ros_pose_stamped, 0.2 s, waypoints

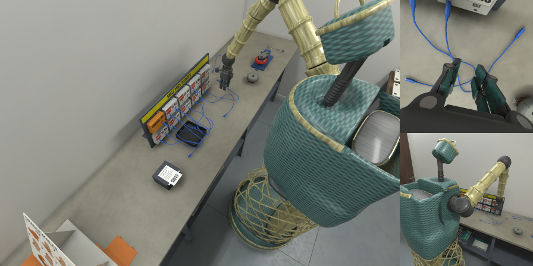R 717 -278 908, 7 0 -100, 13 -99 0, 34. Base. Camera 13 668 1912, 43 -41 -81, -72 -69 -4
pose: {position: {x: 0.7175, y: -0.2780, z: 0.9084}, orientation: {x: 0.997, y: 0.064, z: 0.033, w: 0.000}}
gripper: {position: 0.0340}
base: {forward: 0.0000, left: 0.0000, turn_left: 0.000}

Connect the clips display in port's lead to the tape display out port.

pose: {position: {x: 0.7227, y: -0.3366, z: 0.9065}, orientation: {x: 0.999, y: 0.027, z: 0.029, w: 0.004}}
